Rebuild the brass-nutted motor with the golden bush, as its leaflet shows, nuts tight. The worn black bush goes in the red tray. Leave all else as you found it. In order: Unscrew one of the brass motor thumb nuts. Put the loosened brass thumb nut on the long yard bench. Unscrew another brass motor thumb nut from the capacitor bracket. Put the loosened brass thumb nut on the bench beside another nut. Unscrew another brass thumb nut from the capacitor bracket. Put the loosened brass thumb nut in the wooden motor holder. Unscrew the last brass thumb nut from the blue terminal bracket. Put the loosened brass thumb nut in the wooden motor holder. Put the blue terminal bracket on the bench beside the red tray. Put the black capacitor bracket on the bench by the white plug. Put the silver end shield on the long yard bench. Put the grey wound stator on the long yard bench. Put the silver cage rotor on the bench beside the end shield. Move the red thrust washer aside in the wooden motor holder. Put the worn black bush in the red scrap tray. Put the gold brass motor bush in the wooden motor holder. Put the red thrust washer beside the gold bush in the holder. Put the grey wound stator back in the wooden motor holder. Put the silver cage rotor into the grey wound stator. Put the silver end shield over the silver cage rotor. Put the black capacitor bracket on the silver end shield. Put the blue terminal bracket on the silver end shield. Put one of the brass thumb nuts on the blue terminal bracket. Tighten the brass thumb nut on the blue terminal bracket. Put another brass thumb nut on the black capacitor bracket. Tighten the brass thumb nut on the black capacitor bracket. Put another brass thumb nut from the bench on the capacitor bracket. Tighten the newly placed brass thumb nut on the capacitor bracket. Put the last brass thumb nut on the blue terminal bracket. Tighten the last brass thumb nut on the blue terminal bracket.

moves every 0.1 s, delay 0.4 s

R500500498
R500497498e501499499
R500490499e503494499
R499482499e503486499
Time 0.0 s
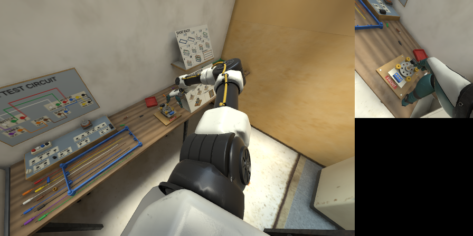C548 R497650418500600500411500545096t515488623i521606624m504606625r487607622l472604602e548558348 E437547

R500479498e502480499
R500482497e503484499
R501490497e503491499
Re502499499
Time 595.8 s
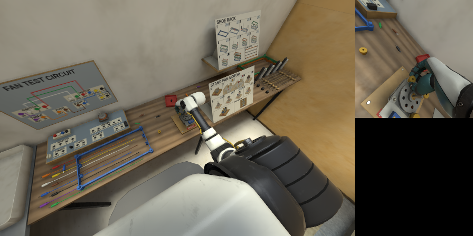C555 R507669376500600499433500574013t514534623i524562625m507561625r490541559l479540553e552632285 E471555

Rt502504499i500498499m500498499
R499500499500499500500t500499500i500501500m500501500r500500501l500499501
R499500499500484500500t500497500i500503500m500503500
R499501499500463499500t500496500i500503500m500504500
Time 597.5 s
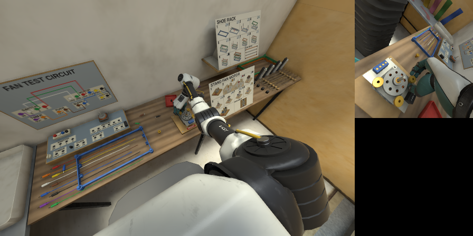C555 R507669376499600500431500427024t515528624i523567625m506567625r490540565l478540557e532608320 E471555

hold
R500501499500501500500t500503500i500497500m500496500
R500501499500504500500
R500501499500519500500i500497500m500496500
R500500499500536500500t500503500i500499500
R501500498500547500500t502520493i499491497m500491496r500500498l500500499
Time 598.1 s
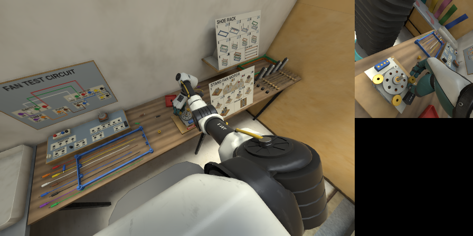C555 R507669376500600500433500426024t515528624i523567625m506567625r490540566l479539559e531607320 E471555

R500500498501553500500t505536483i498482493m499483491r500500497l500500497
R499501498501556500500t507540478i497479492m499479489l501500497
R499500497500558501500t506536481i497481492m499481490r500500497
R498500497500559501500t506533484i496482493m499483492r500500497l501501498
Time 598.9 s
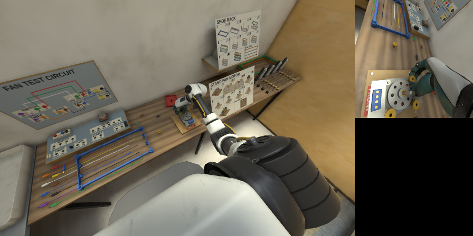C555 R507669376501600500401501516012t514535623i524561624m507561624r491540563l479539556e554625299 E471555

R498500499t503507498i499496499m500496498l500501498
Rt503506499m500496499r500501498l500501498
Rt503510497i499494498m500494498r499501499
Rt502509497i499495498m500495498r500501499
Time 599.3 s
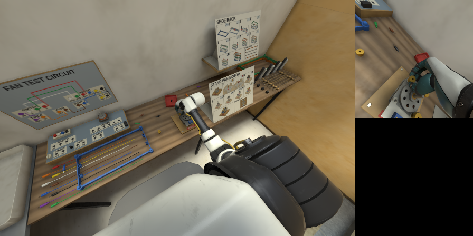C555 R507669376500600499437500577013t514534623i524562625m506561625r490540559l479540554e551632284 E471555

Rt501503499i500499500m500499499r500500501l500500501
R498500499500494500500t500499500i500502500m500501500
R499501499500476500500t500497500i500503500m500503500
R499501500500457500500
R500500500500446500500
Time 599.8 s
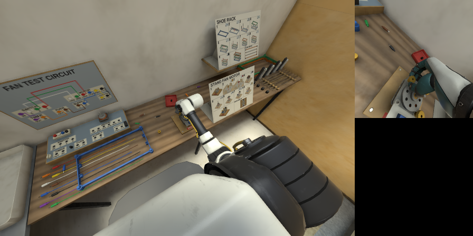C555 R507669376500600500442500581014t515533624i524562625m506561625r490542557l478541551e549633283 E471555

R500500500500442501500i500499500
R500500500499441501500i500499500
R500500501499441501500t500499500m500501500r500499501l500499501
R499499501500443501500i500501500r500500502l500500502
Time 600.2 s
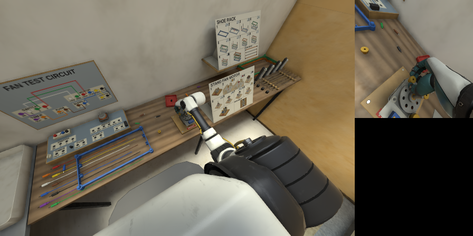C555 R507669376501600500421501561020t514530623i524565625m506564625r490541558l478541552e554630289 E471555

R498499500500448501500r500500502
R499499499500452500500r500500502l501499502
R499499498499464499500t501499500r500498503l501498503
R499499498499481499500t501499501r500498503l501499504
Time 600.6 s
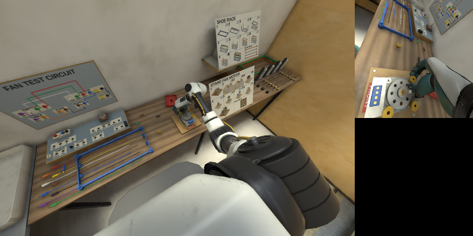C555 R507669376500600500403500476021t514529623i524565625m506565625r490541559l478540553e545618310 E471555

Rr500499503l500500504
Rt500499501l500500502
Rm500501500r500500502l500500501
R499501499r500501501
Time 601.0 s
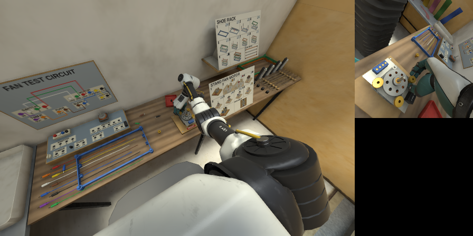C555 R507669376499600501429500430022t514529623i524566625m506566625r490540561l479539555e533609319 E471555

Rt500502500i500501501m500499501r500501502
Rt500505500i500497501m500496501l500500501
R500500499500501500500i500496500m500495500
R500500500500512500500t500507498m500496498
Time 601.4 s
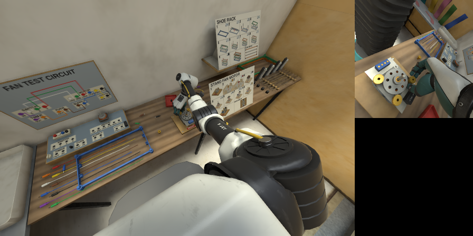C555 R507669376500600500432500426024t515527625i524566625m506566625r490539565l479539559e531608320 E471555

R500501499500530500500t502518494i499492497m499492496r500500497l501500498
R500501499501543500500t500501500i500498500m500499500r499500500l501500500
R500500498501551500500t501503500i499497500m500498500
R499500498500555500500t502511497i499493498m500494498r500501499l500500499
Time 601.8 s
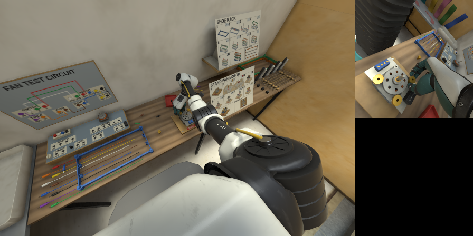C555 R507669376500600500432500427018t515530625i524564626m506563626r490540566l478539560e531608320 E471555

R499501497500558501500t503518494i498490497m500491496r500500497l500500497
R499501498500559501500t503514495i499493497m500494497l501500497
R499501498501559500500t503508498i499496499m500497499r500500497l501501497
R498501498501557500500t503505498i500497499m500498499r500500497
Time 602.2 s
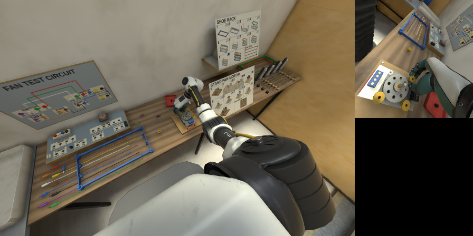C555 R507669376501600500405501469016t514532624i524563626m506562625r490540566l479539559e545618310 E471555

R498500498501550500500l500500498
R498500498501531500500r500500497l500500498
R498500499501513500500t503508498i499496499m499496499l500500498
Rt503513496i498493498m499493497r500501498l500501498
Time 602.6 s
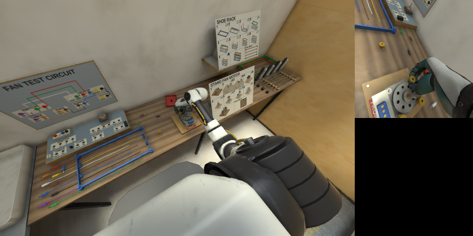C555 R507669376501600499411501546014t514533624i524562625m507561625r490540562l479539556e555628292 E471555

R499500499t504516495i498492497m499492497r500501498l500501498
Rt503515495m500493497
Rt501506498i500497499m500497499r500499500l501500500
R499500499500498500500t500499500i500501500m500501500r500499501l500499501
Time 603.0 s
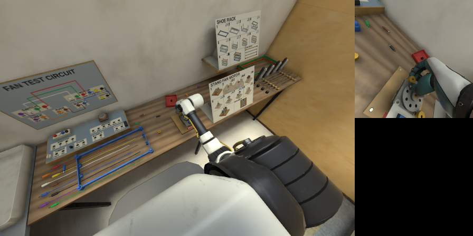C555 R507669376500600500442500581015t514533624i524562625m506562625r490540559l479540553e550633283 E471555

R499500499500483500500t500497500i500503500m500503500
R499501499500463499500t500497500i500503500m500504500
R500501500500449500500
R500500501499444500500m500501500
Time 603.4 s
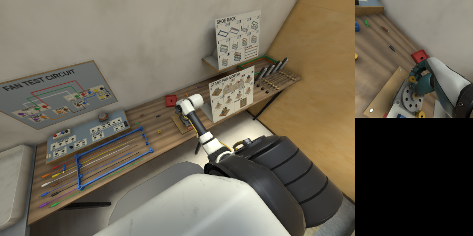C555 R507669376500600500442500581014t514533624i523562625m506561625r490541557l478541552e550633283 E471555

R500499501499442501500m500501500r500500501l501500501
R499499500500441501500t501499500r500500502
R499500500500442501500l500500502
R499500500500446501500t501498500r500500502
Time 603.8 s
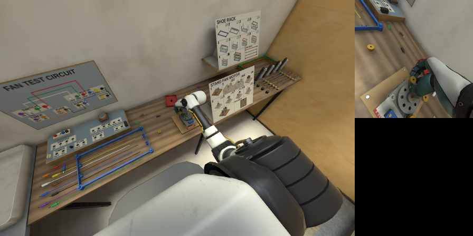C555 R507669376501600500414501551021t514530624i524566625m506565625r490540558l478540553e555629291 E471555

R499500500499450500500r500500502l500500502
R499500499499458500500r500500502
R498499498499474499500r500500502l500500502
Rt500500501r500500502
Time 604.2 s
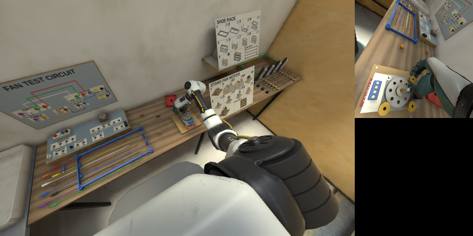C555 R507669376500600501406500466022t514529624i524566625m506566625r490540560l478540554e543617312 E471555

R500500498500498499500r500500502l500500502
Rr500500502
Rt500502500i500498500m500498500r500500502l501499502
Rt500505500i500496500m500496500
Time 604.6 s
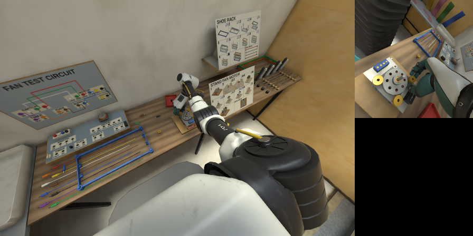C555 R507669376499600500431500428024t515527624i524566625m506566625r490540562l478540556e532608320 E471555

R500500499500502500500t500503499i500498500m500498500
R500501499500514500500t502516495i499494498m500494497r500501499l500500499
R500501499500531500500t503529488i498487495m500488494r500500497l500500498
R500501499500544500500t504532486i498484494m500486494l501500497
